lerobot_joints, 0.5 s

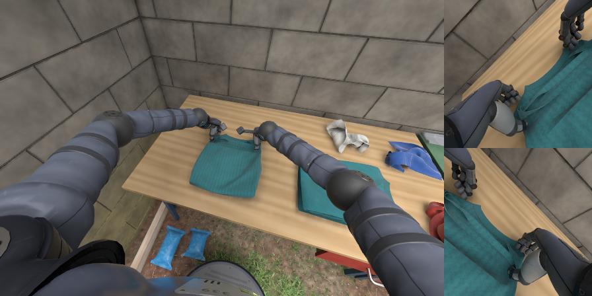R joints 63 2 -80 43 38 -48 46, 699 3 822, 0 0 -100, 99 15 0, 43, tips 15 19 124, 21 77 126, 4 77 126, -12 77 122, -28 79 109. L joints 73 29 -103 56 67 -31 34, 702 212 821, -1 0 -100, -98 19 1, 42, tips 15 -20 125, 21 -76 126, 4 -76 125, -12 -77 122, -27 -79 109. Torso joints 745. Base. Head 15 50. Camera 123 20 1452, 62 17 -77, 26 -97 0
{"right_j1.pos": 62.7, "right_j2.pos": 1.7, "right_j3.pos": -79.5, "right_j4.pos": 43.3, "right_j5.pos": 37.8, "right_j6.pos": -47.9, "right_j7.pos": 46.2, "right_grip.pos": 45, "right_thumb_x.pos": 15.2, "right_thumb_y.pos": 18.8, "right_thumb_z.pos": 124.1, "right_index_x.pos": 20.9, "right_index_y.pos": 76.6, "right_index_z.pos": 125.8, "right_middle_x.pos": 3.6, "right_middle_y.pos": 76.6, "right_middle_z.pos": 125.7, "right_ring_x.pos": -12.5, "right_ring_y.pos": 77.0, "right_ring_z.pos": 121.5, "right_little_x.pos": -27.8, "right_little_y.pos": 79.1, "right_little_z.pos": 109.2, "left_j1.pos": 72.6, "left_j2.pos": 28.7, "left_j3.pos": -102.7, "left_j4.pos": 56.3, "left_j5.pos": 67.3, "left_j6.pos": -31.0, "left_j7.pos": 33.8, "left_grip.pos": 44, "left_thumb_x.pos": 14.8, "left_thumb_y.pos": -19.5, "left_thumb_z.pos": 124.6, "left_index_x.pos": 21.0, "left_index_y.pos": -76.2, "left_index_z.pos": 125.7, "left_middle_x.pos": 4.0, "left_middle_y.pos": -76.5, "left_middle_z.pos": 125.3, "left_ring_x.pos": -12.4, "left_ring_y.pos": -77.1, "left_ring_z.pos": 121.8, "left_little_x.pos": -27.3, "left_little_y.pos": -79.0, "left_little_z.pos": 108.9, "t1.pos": 745.3, "forward.pos": 0.0, "left.pos": 0.0, "turn_left.pos": 0.0, "pan.pos": 15.1, "tilt.pos": 50.0}

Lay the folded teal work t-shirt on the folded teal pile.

{"right_j1.pos": 64.9, "right_j2.pos": -2.2, "right_j3.pos": -81.0, "right_j4.pos": 34.6, "right_j5.pos": 47.5, "right_j6.pos": -48.5, "right_j7.pos": 38.8, "right_grip.pos": 47, "right_thumb_x.pos": 14.6, "right_thumb_y.pos": 15.9, "right_thumb_z.pos": 124.8, "right_index_x.pos": 20.9, "right_index_y.pos": 76.5, "right_index_z.pos": 125.9, "right_middle_x.pos": 4.0, "right_middle_y.pos": 77.2, "right_middle_z.pos": 125.1, "right_ring_x.pos": -12.4, "right_ring_y.pos": 77.2, "right_ring_z.pos": 121.4, "right_little_x.pos": -27.8, "right_little_y.pos": 79.3, "right_little_z.pos": 109.2, "left_j1.pos": 72.7, "left_j2.pos": 25.1, "left_j3.pos": -101.4, "left_j4.pos": 49.6, "left_j5.pos": 77.0, "left_j6.pos": -37.0, "left_j7.pos": 23.4, "left_grip.pos": 46, "left_thumb_x.pos": 14.7, "left_thumb_y.pos": -16.8, "left_thumb_z.pos": 124.5, "left_index_x.pos": 21.5, "left_index_y.pos": -76.2, "left_index_z.pos": 125.4, "left_middle_x.pos": 4.0, "left_middle_y.pos": -76.7, "left_middle_z.pos": 125.3, "left_ring_x.pos": -12.4, "left_ring_y.pos": -77.2, "left_ring_z.pos": 121.7, "left_little_x.pos": -27.3, "left_little_y.pos": -79.2, "left_little_z.pos": 108.9, "t1.pos": 744.6, "forward.pos": -0.1, "left.pos": 0.0, "turn_left.pos": 0.0, "pan.pos": 15.0, "tilt.pos": 50.0}
